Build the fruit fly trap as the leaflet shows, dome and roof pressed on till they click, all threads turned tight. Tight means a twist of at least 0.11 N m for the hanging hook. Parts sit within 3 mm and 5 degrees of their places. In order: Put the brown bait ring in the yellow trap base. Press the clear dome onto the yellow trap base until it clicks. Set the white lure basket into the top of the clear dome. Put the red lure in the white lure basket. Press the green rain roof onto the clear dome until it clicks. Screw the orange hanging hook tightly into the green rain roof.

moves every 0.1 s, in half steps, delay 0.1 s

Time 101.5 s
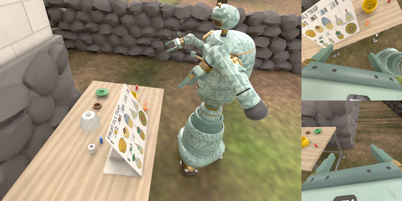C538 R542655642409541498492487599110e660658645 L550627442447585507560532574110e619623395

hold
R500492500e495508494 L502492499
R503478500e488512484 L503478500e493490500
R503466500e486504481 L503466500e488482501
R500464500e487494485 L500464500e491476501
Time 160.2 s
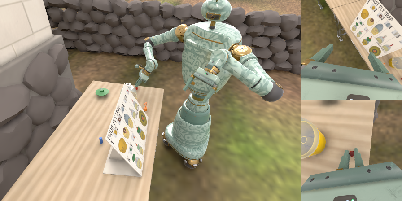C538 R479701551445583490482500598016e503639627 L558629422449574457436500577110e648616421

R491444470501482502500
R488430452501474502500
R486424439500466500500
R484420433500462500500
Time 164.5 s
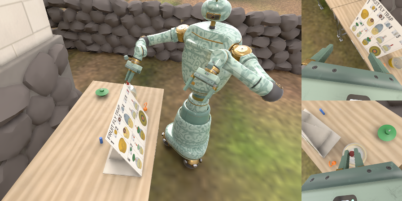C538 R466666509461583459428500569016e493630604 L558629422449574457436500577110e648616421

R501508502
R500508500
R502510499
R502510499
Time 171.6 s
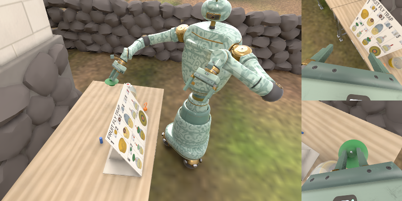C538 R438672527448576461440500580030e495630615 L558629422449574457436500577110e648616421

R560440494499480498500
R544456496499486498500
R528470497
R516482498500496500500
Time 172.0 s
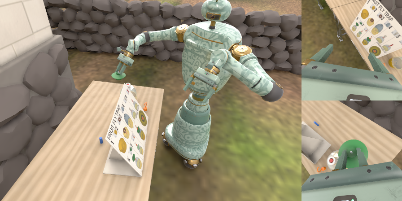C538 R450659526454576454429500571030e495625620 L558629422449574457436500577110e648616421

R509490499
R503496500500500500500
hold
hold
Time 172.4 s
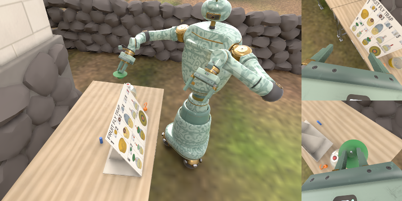C538 R452657526455577454428500570030e495624620 L558629422449574457436500577110e648616421

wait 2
R509498491
R519498482
R529500469
R540500459
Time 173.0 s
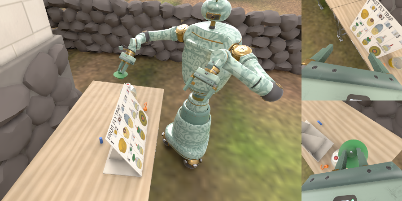C538 R454657524455577454428500570030e495624619 L558629422449574457436500577110e648616421

R545500456
R546500455
R540504459
R533508467
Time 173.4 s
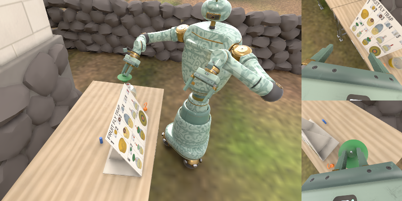C538 R461657516455576454428500570030e493626611 L558629422449574457436500577110e648616421

R520510480
R510510490
R505506497
hold
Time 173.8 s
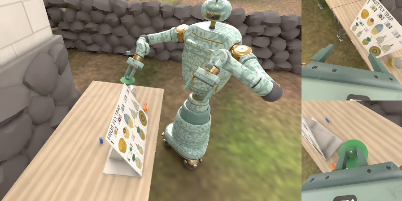C538 R467659510455577454428500570030e493628606 L558629422449574457436500577110e648616421

R501500502
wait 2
R500500500
R501502502
R501506502
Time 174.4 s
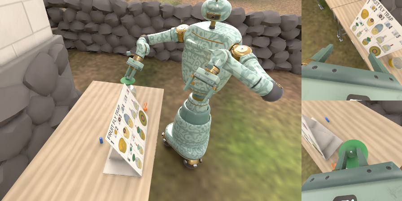C538 R467660509455577454428500570030e493629606 L558629422449574457436500577110e648616421

R501508502
R501508502
R500508500
R500510500
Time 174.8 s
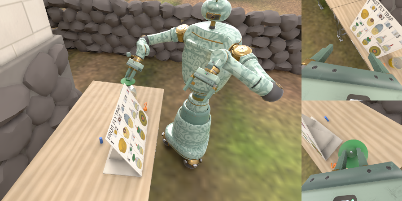C538 R467662510455577454428500570030e493629607 L558629422449574457436500577110e648616421

R500510500
R501508502
R501508502
R501510502
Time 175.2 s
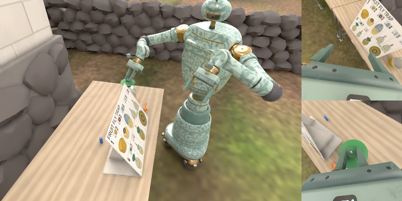C538 R467664510455577454428500570030e493630607 L558629422449574457436500577110e648616421

R500510500
R500508500
R501508502
R501510502
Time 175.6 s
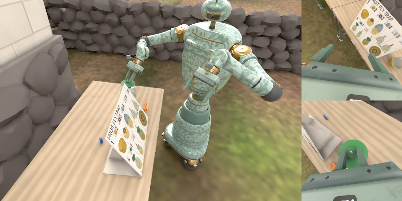C538 R467666510455577454428500570030e494631607 L558629422449574457436500577110e648616421

R500510500
R500508500502500499500
R500500500500500500500
hold
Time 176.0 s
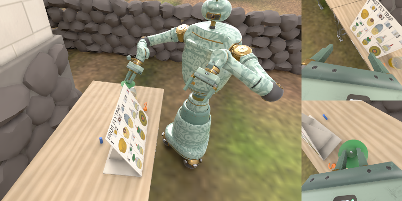C538 R467667510455576454428500570030e494632607 L558629422449574457436500577110e648616421

hold
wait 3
R500500500502500499500
R500502500
R500508500
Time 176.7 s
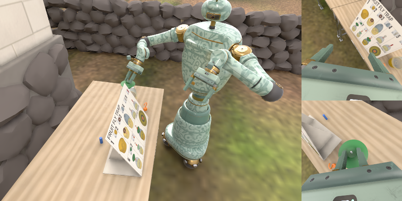C538 R467667510455576454428500570030e494632607 L558629422449574457436500577110e648616421

R499512498
R499516498
R498522497
R496526498
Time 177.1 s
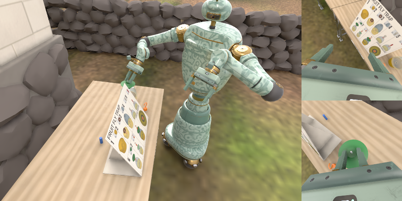C538 R467667510454576454428499570030e494632607 L558629422449574457436500577110e648616421

R495532496
R495536496
R494540495
R494544495
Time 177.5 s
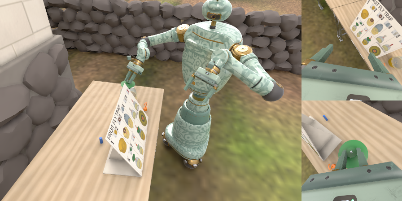C538 R467667510453575453428499570030e494633607 L559629422448574457436500577110e648616421

R496504498502500499500
R497504500502500496500
hold
hold
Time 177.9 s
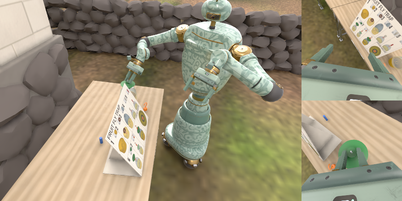C538 R466667509454575453428499570030e494632607 L558630422449574457436500577110e648617421

hold
hold
R504502502502500496500
R504500502
